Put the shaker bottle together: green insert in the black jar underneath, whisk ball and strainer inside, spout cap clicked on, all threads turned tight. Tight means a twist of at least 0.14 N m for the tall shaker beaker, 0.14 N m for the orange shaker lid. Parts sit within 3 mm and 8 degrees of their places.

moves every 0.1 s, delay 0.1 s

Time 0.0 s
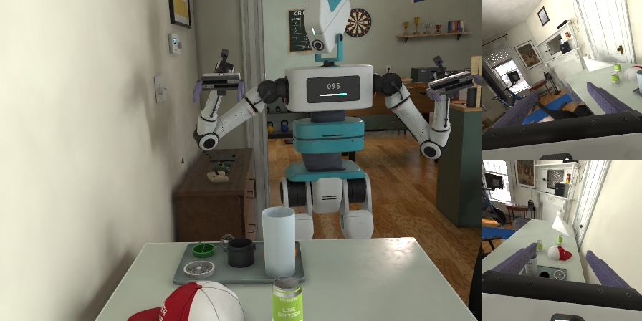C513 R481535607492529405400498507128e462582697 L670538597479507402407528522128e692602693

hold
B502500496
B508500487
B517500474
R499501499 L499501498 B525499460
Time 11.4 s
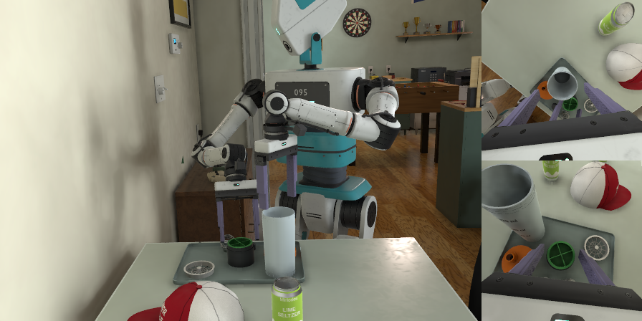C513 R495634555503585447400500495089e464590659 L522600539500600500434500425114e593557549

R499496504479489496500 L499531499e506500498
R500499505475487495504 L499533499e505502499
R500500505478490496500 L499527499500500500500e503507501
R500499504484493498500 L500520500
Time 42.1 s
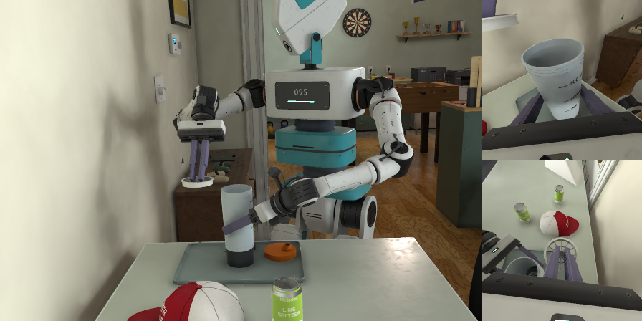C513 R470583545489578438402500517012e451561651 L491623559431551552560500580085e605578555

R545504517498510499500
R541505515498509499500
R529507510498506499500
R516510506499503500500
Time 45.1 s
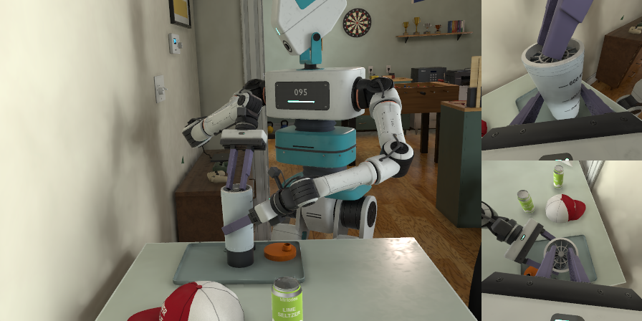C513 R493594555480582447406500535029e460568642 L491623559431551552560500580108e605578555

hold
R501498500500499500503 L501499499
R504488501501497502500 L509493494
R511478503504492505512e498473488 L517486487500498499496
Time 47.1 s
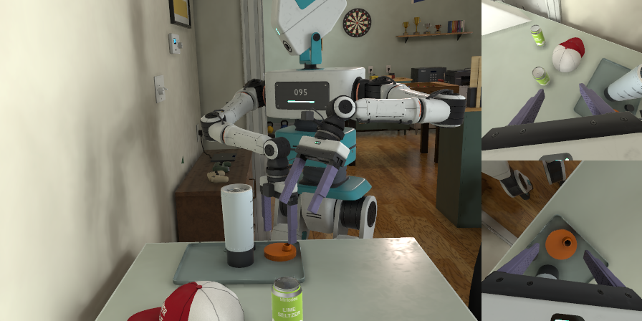C513 R524638566500600499555499416115e477560624 L531593508454581465440500580090e636544547

R500503500500497500500
L500500500
hold
R500500500500500500500 L500500500
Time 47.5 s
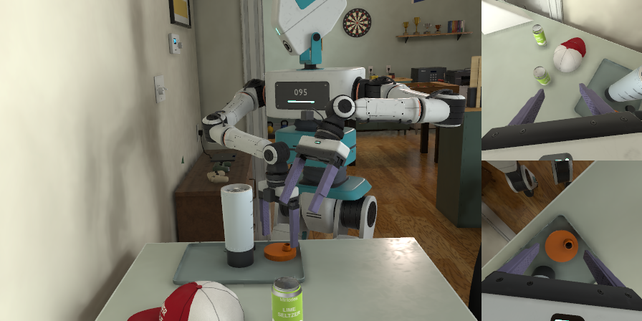C513 R524640566500600500561500421115e478561624 L531593508454581465439500580090e636544547

hold
R500502500
R500511500
R500520500
R500521500
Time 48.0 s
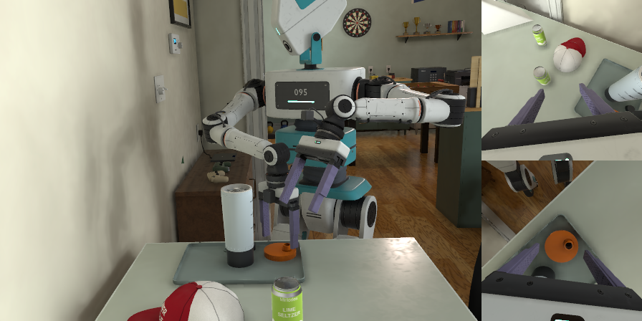C513 R524642566500600500561500421115e478562624 L531593508454581465439500580090e636544547

R500517500
R500512500
R500507500
hold
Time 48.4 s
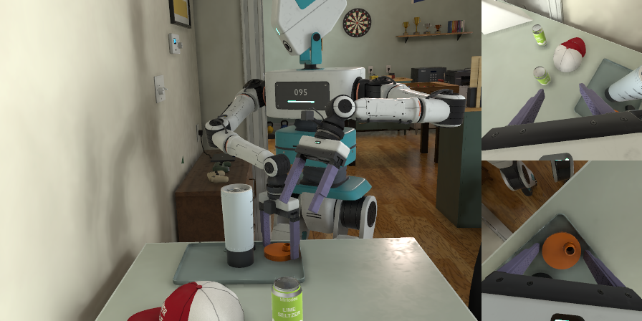C513 R524649566500600500561500421115e480566625 L531593508454581465439500580090e636544547

hold
hold
R500500500500500500469
hold
hold
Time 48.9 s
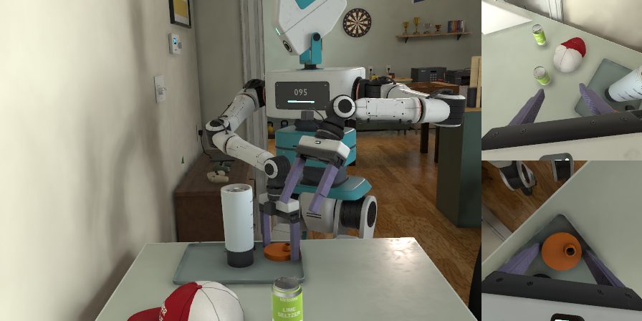C513 R524650566500600500561500421115e480566625 L531593508454581465439500580090e636544547

hold
hold
hold
R500493500
R500481500
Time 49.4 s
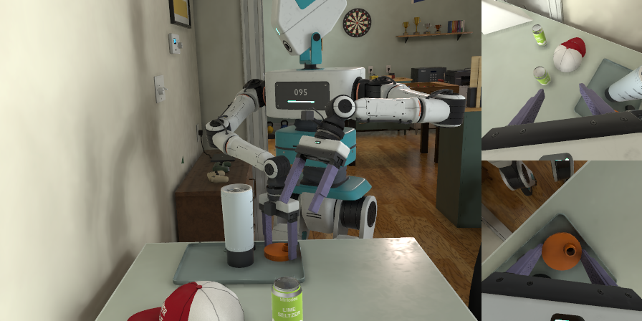C513 R524649566500600500561500421096e480565625 L531593508454581465439500580090e636544547

R499467500
R499456499499500500500e491482499
R500450499
R500448500499500500500
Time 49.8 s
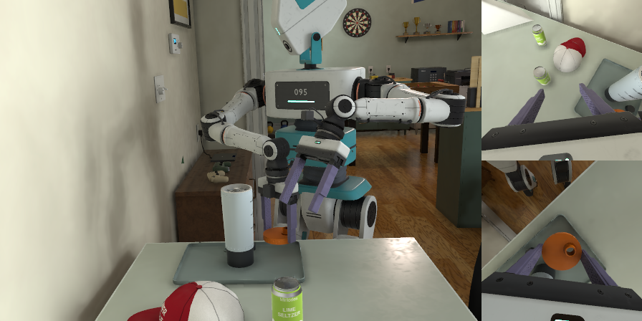C513 R524634566500600499561499421096e477560624 L531593508454581465439500580090e636544547

R500448500499500501500 L497504505501505500503
R500449500499500501500 L491509514502514501500
R499449499499500500500 L485514522503523503509
R496449499499500500500 L481518529504529505500
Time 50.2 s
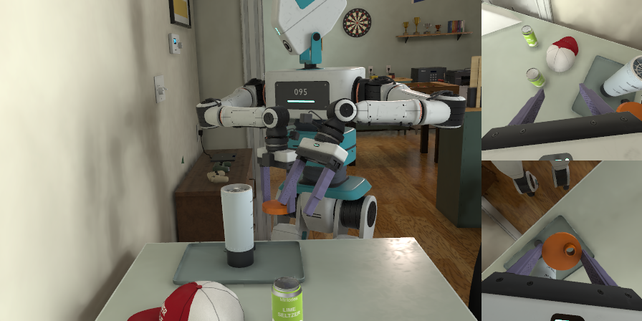C513 R524611566499600496561498421096e474549624 L529596512449582474452498587090e636545547

R490452500499500500500 L479521533504532507514
R481456500499500500500 L479521534503534509500
R469465497498500500500 L479519534502534511505
R459478492 L479519534502533513500
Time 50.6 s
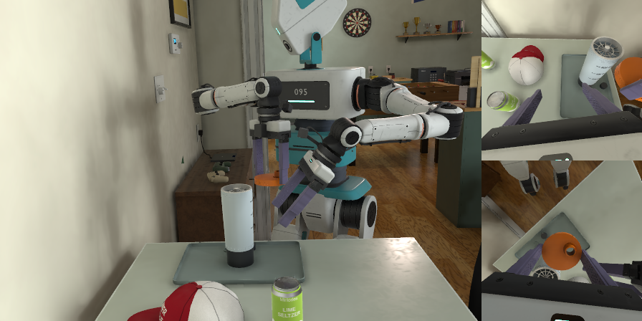C513 R518591566499600494561496421096e471538625 L520604526435576507499490599109e635552548

R454490488499500501500 L480519534502531515506
R455497484499500501500 L481518533501529517500
R464502485 L484515529500525517500
R477506490499500500500 L488512522500519514500
